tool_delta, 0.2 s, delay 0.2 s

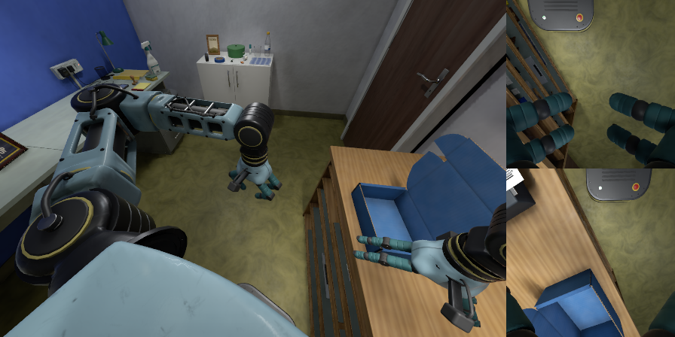R 314 411 60, 0 100 -1, -82 1 57, 112, tips 19 -95 113, 19 93 114, -19 95 113, -19 -95 113. L 2 411 272, 0 100 1, -83 -1 56, 32, tips 19 24 109, 19 -24 109, -19 -24 109, -19 24 109. Base. Camera 1423, 0 76 65, 100 0 0

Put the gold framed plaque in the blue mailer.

R500501500500500500500t500500500i500501500m500499500r500501501 L500501500500500500501t500500500i500500500m500500500r500500500 B487471544
